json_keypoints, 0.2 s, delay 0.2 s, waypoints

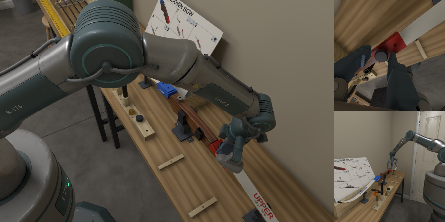R 676 -17 165, -7 21 -98, -57 -81 -13, 45. Base. Camera 389 -381 843, 17 63 -76, 97 -23 3
{"arm": {"points": [684.4, -41.6, 282.3, 694.9, 9.5, 169.5, 658.0, -43.4, 160.9]}, "base": [0.0, 0.0, 0.000]}

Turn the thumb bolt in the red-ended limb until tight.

{"arm": {"points": [688.2, -39.0, 282.8, 686.5, -3.9, 167.4, 674.7, -25.7, 163.6]}, "base": [0.5, -0.4, -0.001]}
